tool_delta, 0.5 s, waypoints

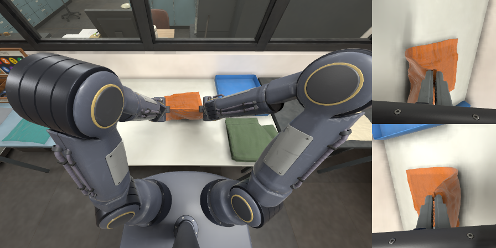R 104 560 446, -1 78 63, 2 63 -78, 2. L -121 560 443, -2 78 63, -1 -63 78, 3. Base. Head 0 58. Camera 1514, 0 85 53, 100 0 0

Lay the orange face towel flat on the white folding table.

R500645523494499500501 L499356524506499500498 B500500500 E500500
